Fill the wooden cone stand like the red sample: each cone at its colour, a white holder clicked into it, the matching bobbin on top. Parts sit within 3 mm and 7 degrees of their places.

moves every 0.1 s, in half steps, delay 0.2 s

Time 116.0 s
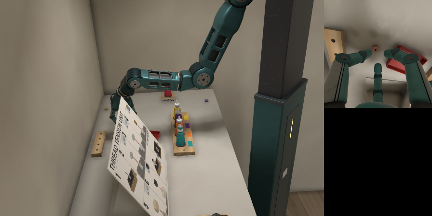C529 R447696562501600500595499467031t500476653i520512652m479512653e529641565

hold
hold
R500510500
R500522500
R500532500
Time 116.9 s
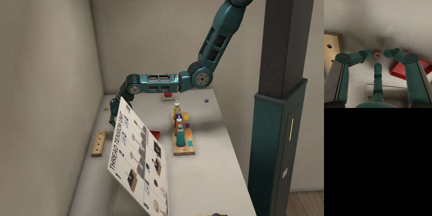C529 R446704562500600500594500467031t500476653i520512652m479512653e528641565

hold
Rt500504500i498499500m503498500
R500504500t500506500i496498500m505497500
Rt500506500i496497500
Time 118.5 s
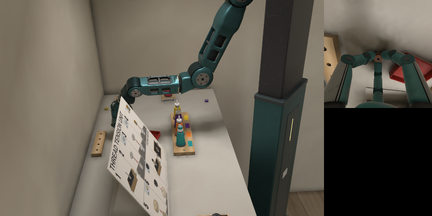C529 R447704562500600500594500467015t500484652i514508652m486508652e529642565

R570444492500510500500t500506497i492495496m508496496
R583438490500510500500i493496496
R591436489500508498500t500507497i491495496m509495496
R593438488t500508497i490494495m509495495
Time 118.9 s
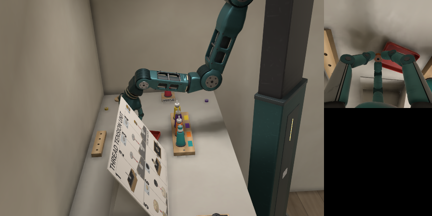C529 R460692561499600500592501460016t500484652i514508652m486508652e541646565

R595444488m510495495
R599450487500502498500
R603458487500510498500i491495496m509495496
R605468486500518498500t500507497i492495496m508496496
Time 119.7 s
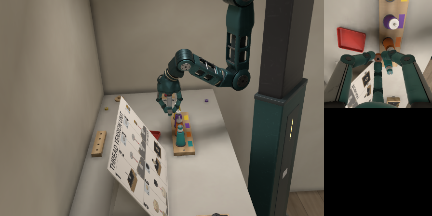C529 R503675555499600500583501444016t500484652i515508652m486508652e568649571

R516502497500508498500i494496497
Ri495496497m506497497
R500502500500500498500
hold
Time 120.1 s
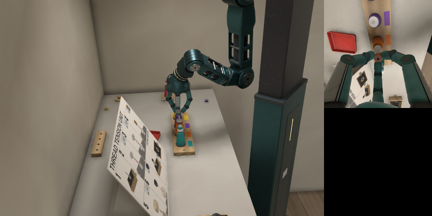C529 R506675554499600500580501440016t500484652i515508652m486508652e570648573

hold
R500504500
R498508500
R498512500
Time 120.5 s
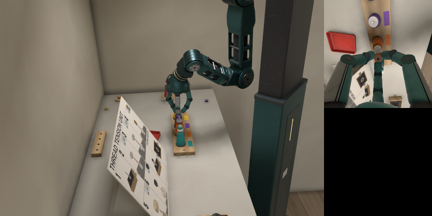C529 R506676554500600500580500440016t500484652i515508652m486508652e570648573

R498512500
R500512502
R500512502
R500512500
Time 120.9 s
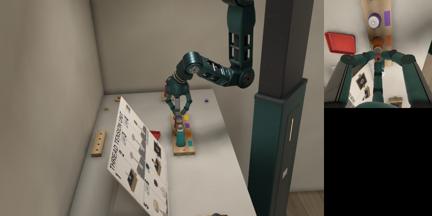C529 R506678554500600500580500440016t500484652i515508652m486508652e571648574

R500512500
R500512500
R500512500
R500510500
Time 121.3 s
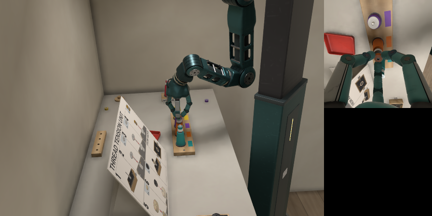C529 R505681554500600500580500440016t500484652i515508652m486508652e572648574

R500510500t500505498i495497498m505497498
R500508500t500502499i498499499m502499499
Rt500499500i501500500m499500500
Rt500498500i501501500m499501500
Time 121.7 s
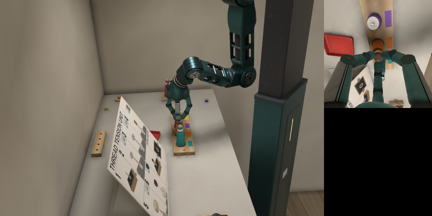C529 R505683554500600500580500440017t500484652i515509652m486508652e573648575

Rt500498500i502501500m498501500
Rt500498500i502501500m498501500
Rt500495500i504503500m496503500
Rt500495500
Rm497502500
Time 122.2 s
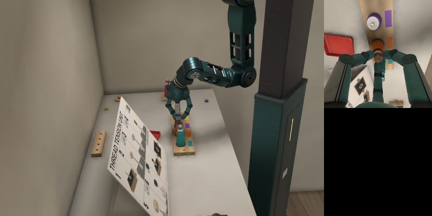C529 R505683554500600500580500440022t500481652i517510652m484509652e573648575

hold
hold
hold
R500496500
R500490500
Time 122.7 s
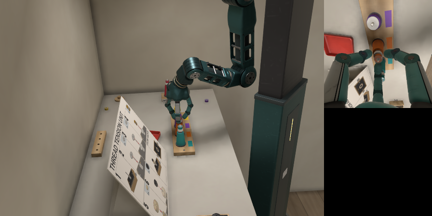C529 R505683554500600500580500440030t500476652i520512652m480512652e573648575

R500484500m499500500
R500480502
R499476516500506500500
R498474535500514500500
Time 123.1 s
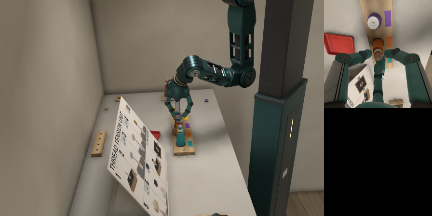C529 R505679555500600500580500440031t500476652i520512652m480512652e572648574

R498472559500524500500
R501470577500532500500
R505470590500536500500
R510476596502538498500
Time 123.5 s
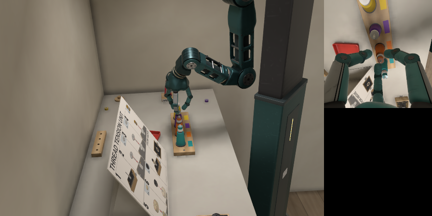C529 R505673568500600499567500426031t500476652i520512652m479512652e572648572

R520484596502540500500
R530494596502540500500
R541508597502540500500
R548522593502540500500
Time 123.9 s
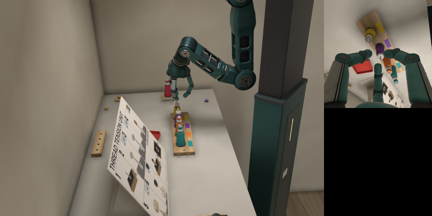C529 R509670586500600499546499411031t500476652i520512652m479512652e573648569

R549532585502540500500
R546538579504540499500
R545542576504540497500
R547544571502540498500
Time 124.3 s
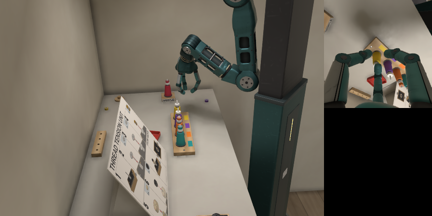C529 R521677606500600499515499401031t500476652i520512652m479512652e577648563

R548544569502540500500
R550544567502540500500
R553544564502540500500
R553544564502540500500
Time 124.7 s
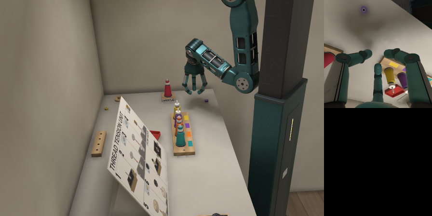C529 R530685618500600499490499401031t500476652i520512652m479512652e574648559

R551544560502536500500
R546540555502532500500
R535532541502524498500
R523522527502514498500
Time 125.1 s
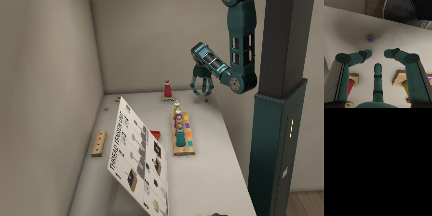C529 R540694631499600499464499407031t500476652i520512652m479512652e569648560

R512512512502506500500
R505504505502502500500
hold
hold
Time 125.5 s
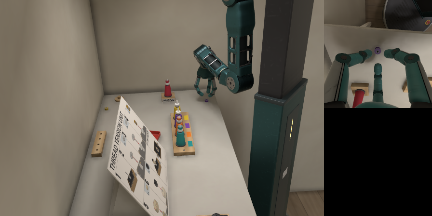C529 R544697634500600500458500409031t500476652i520512652m479512652e567648561

R498510500
R498522500
R500532500
R500536500
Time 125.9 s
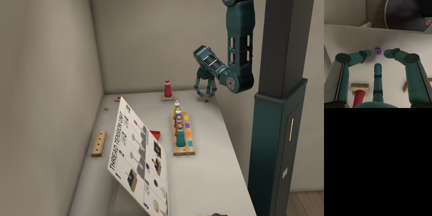C529 R544700635500600500458500409031t500476652i520512652m479512652e567648561

R500530500
R500520500
R500510500
hold
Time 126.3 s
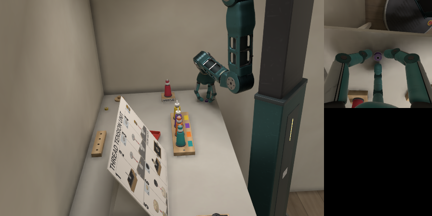C529 R544705635500600500458500409031t500476652i520512652m479512652e568648561

hold
Rt500502500i499499500m502499500
Rt500505500i497498500m504498500
R500502500
Rt500505500i497498500m504498500
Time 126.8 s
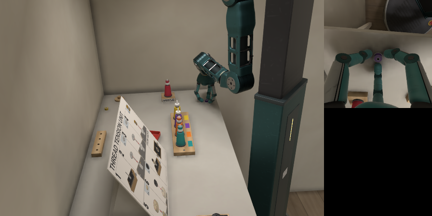C529 R544705635500600500458500409025t500480652i519511652m482511652e568648561

Ri497498500m504498500
Ri497498500
Rt500503498i496498498m504498498
Rt500509496i490494495m510494494
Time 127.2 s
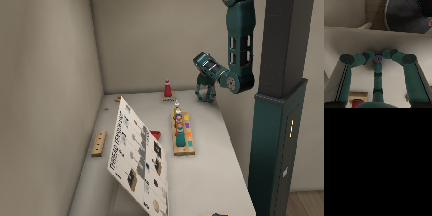C529 R544705635500600500458500409019t500483652i516509652m485509652e568648561

Rt500513493i484491490m516491490
Rt500513494i484491491m516491491
Ri484491491m516491491
hold
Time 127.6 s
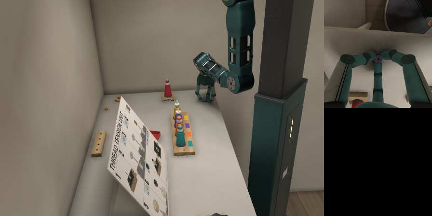C529 R544706635500600500458500409015t500485651i515508651m487508651e568648561

hold
R498490498
R495476497500498500500
R484462487500490500500
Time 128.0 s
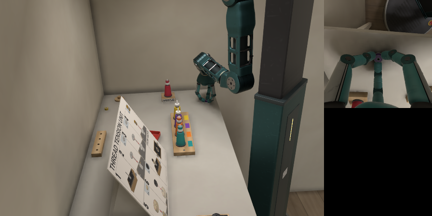C529 R543705635500600500458500409015t500485651i515508651m487508651e568648561

R472452476500482500500
R458444465500474500500
R448438456500468500500
R445436449500464500500
